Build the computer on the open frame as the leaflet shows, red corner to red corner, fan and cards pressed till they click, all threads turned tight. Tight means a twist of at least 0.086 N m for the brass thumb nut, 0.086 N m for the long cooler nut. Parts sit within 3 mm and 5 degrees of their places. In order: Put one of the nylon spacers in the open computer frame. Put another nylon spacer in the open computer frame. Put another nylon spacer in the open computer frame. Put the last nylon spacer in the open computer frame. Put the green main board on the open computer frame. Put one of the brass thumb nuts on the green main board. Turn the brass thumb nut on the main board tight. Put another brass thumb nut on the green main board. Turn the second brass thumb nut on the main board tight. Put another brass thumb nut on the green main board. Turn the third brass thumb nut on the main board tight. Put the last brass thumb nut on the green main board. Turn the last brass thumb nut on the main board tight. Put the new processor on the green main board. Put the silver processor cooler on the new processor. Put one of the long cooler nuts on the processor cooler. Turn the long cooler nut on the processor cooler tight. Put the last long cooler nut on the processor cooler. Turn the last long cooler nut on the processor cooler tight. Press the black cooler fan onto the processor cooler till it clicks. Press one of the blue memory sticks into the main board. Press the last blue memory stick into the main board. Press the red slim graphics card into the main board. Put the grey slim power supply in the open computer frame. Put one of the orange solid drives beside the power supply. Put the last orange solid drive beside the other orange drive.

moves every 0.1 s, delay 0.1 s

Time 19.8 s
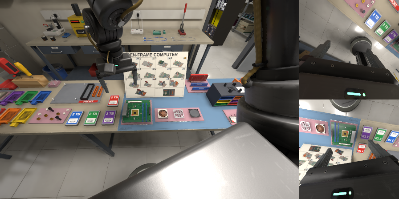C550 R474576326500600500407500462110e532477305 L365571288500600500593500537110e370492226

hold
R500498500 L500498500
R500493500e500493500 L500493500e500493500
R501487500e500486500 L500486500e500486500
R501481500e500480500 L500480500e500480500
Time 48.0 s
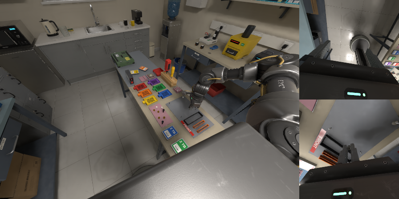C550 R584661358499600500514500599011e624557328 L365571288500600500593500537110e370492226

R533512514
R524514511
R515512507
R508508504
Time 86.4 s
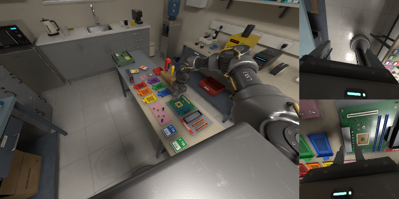C550 R559657387500600500560500420028e593557347 L365571288500600500593500537110e370492226

R479497472500459500500e499491500
R478498469500455500500e495490501
R476499468500454500500
R477500468500455500500e494501502
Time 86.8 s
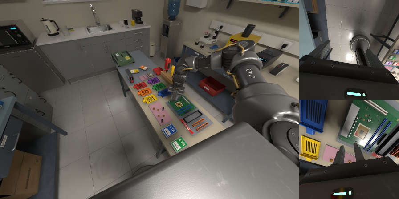C550 R551656375500600500595500468028e593552346 L365571288500600500593500537110e370492226

R477501467499454500500e494504503
R477502468499454500500
R478505470500456500500
R479508471500458500500
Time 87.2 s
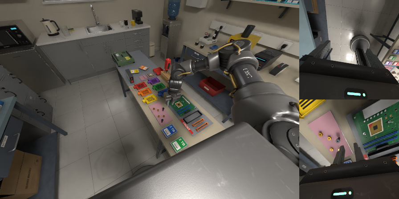C550 R541656362500600500594500535028e589553348 L365571288500600500593500537110e370492226

R482511474499464500500
R485513479499470500500
R490511486500480500500
R494508492500488500500e492503502
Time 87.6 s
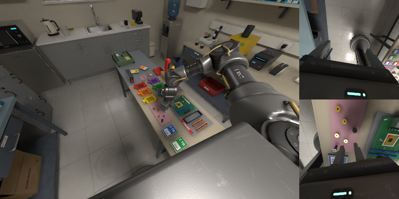C550 R533661351500600500562500578028e582555350 L365572288500600500593500537110e370492226

R498504496500495501500e497499501
Re500498500
R500500500500500500500
hold
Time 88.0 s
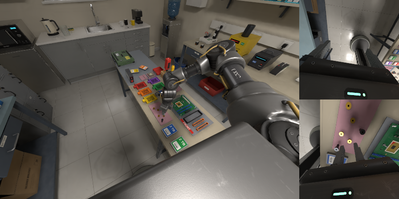C550 R531662349500600500553500585028e580555350 L365570288500600500593500537110e370492226

hold
R500501500500499500500
R500504500500497500500e504509499
R501508500500493500500e506515498
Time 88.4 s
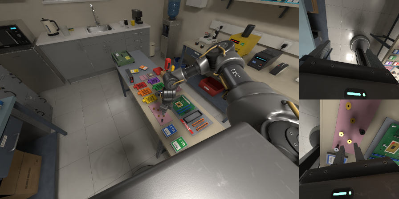C550 R531662349500600500552500585028e579555351 L365571288500600500593500537110e370492226

R501512500500490500500
R501515500500489500500
R500517500500488500500
R499516500500490500500
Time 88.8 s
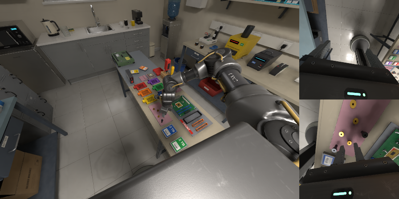C550 R531669349500600500541500591028e580562350 L365572288500600500593500537110e369493226

R500514500500493500500
R500510500500496500500
R501506499500497500500
R500503500
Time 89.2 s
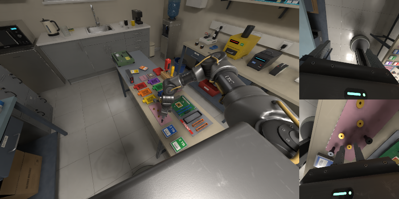C550 R531675349500600500530500595028e578566350 L365572288500600500593500537110e369493226

hold
hold
R500499500500500500482
hold
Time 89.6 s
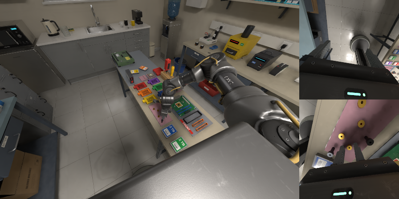C550 R531676349500600500529500596028e578567350 L365572288500600500593500537110e369493226

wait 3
R500500500500500500495
hold
hold
R501483501
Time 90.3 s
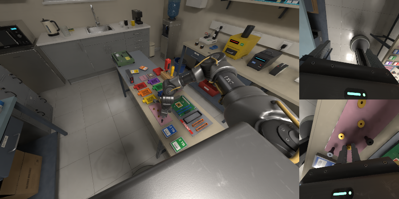C550 R531675349500600500529500596014e578567350 L365572288500600500593500537110e369493226

R502468504500498500500
R504467510500493500500
R507474516500489500500
R511482525500483500500
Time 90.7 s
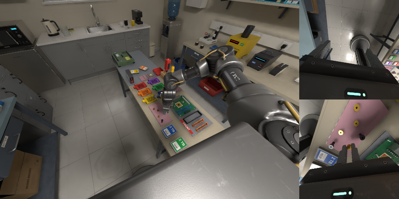C550 R532664352500600500522500598014e581560350 L365572288500600500593500537110e369493226

R515489534500477500500
R518495541500473500500e509496498
R519499543500472500500e505500499
R517503541500474500500e498501501
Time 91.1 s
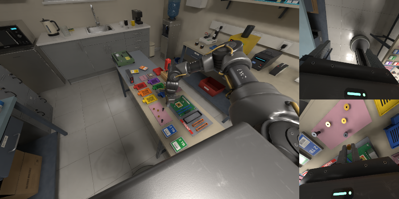C550 R539660367500600500488500599014e585554349 L365572288500600500593500537110e369493226

R515507537501476500500
R511513527501481500500
R508515519501487500500
R505515510500492499500
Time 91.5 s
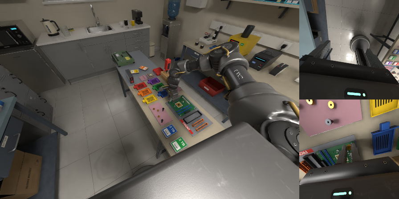C550 R545664381500600500457500591014e584556350 L365572288500600500593500537110e369493226

R502511505
R501506501500499500500
hold
hold
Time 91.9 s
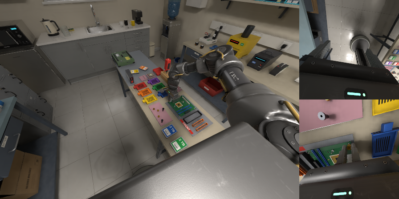C550 R546668383500600500453500588014e581559350 L365572288500600500593500537110e369493226

hold
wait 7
R499500500
R499502500
R500504500
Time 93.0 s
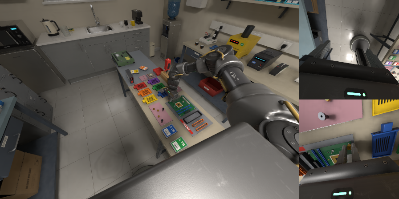C550 R546668383500600500453500588014e581559350 L365572288500600500593500537110e369493226

R500505500
R500504500
R500504499
R500504499
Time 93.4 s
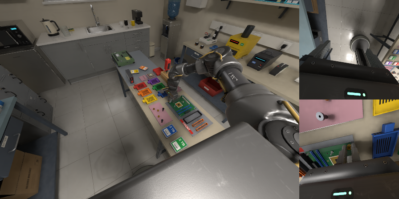C550 R546670383500600500453500588014e580560350 L365572288500600500593500537110e369493226

R500505500
hold
R500500500
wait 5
R500500500500503500500
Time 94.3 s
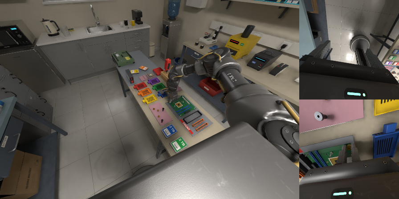C550 R546671383500600500453500588014e580562350 L365572288500600500593500537110e369493226

R500500500501521500500
R500500500501541501500
R500500500500551501500
R500500500500552500500
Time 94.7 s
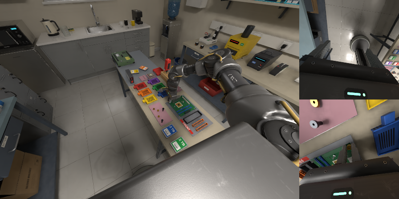C550 R546671383500600500482500598014e582563350 L365572288500600500593500537110e369493226

R500500500500552500500
R500500500500553500500
R500500500500552500500
R500500499500553500500
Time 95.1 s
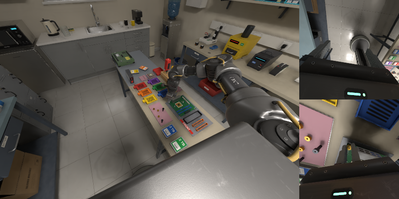C550 R546671383500600500555500583014e584568348 L365572288500600500593500537110e369493226

R500500499500552500500
R500500499500552500500
R500499499500552500500e502506498
R499499499500552500500
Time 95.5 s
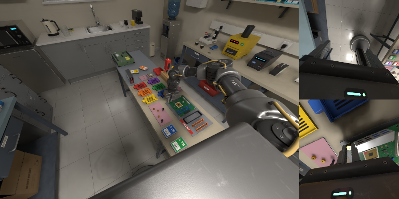C550 R546671383500600500598500520014e585573347 L365572288500600500593500537110e369493226

R499499499500552500500
R499499499500553500500
R499499499500552500500
R499499499500553501500
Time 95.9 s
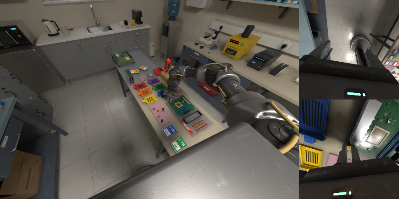C550 R546671383500600500584500446014e586576346 L365572288500600500593500537110e369493226

R499499499500552501500
R499499500500552500500
R499499500500552500500e500505499
R499499500500553500500e500500500
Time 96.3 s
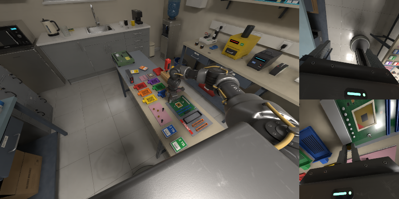C550 R546671383500600500523500403014e587580345 L365572288500600500593500537110e369493226

R499499500500553500500
R499499500500553500500e500499500
R499499500500552501500e502498500
R499499500500552500500
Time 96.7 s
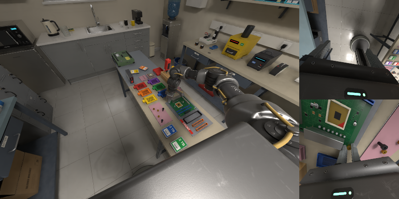C550 R546671383500600500448500415014e587581345 L365572288500600500593500537110e369493226

R499499500500552500500e500500500
R499499500501552500500e501497501
R499499500501552500500e501497501
R500499500500548500500
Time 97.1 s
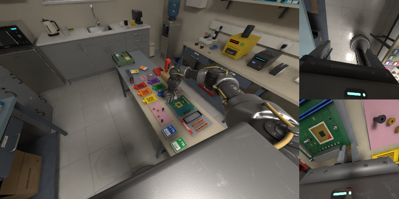C550 R546671383500600500403500476014e587580345 L365572288500600500593500537110e369493226

R500499500500531500500
hold
hold
hold
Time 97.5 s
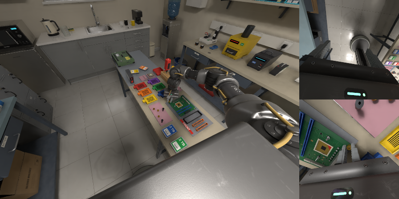C550 R546671383500600500402500522014e587581344 L365572288500600500593500537110e369493226

R499499500500478500510
R499498500500456500505
R498498500500447500500e499488503
R499497500500447500500
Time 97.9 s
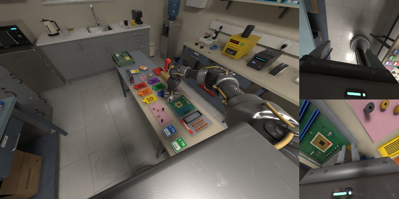C550 R546671383500600500400500491021e587580345 L365572288500600500593500537110e369493226

R500498500500447500500
R500498500500447500500
R500498499500447500500
R499498499500446500500e498488503
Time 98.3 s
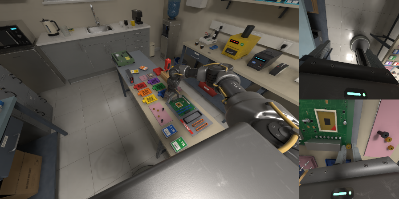C550 R546670383500600500436500423019e586576346 L365572288500600500593500537110e369493226

R499499499500447500500
R499499500500447500500
R500500500500447500500
R500500500500447500500
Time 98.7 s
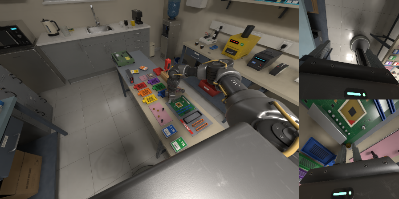C550 R545670383500600500510500401019e585571348 L365572288500600500593500537110e369493226

R500499499500446500500e495488504
R500499499500446500500
R500499500500446500500
R500500500500447500500
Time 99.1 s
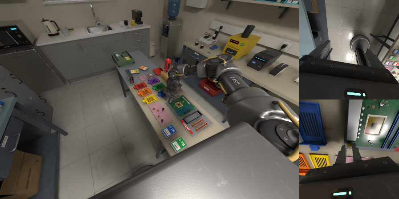C550 R545670382500600500578500437019e584567349 L365572288500600500593500537110e369493226

R500500500500448500500
R500500500500447500500e493488503
R500500500500446500500
R501499501500446500500e499495500
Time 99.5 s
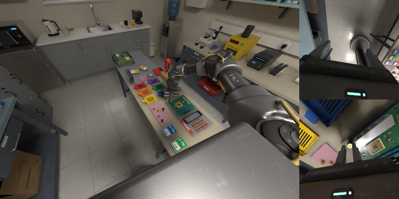C550 R545670382500600500599500511019e581563350 L365572288500600500593500537110e369493226

R501500500500447500500
R502502500500447500500e501502500
R501502501500447500500e502504499
R501502500500447500500e503506499
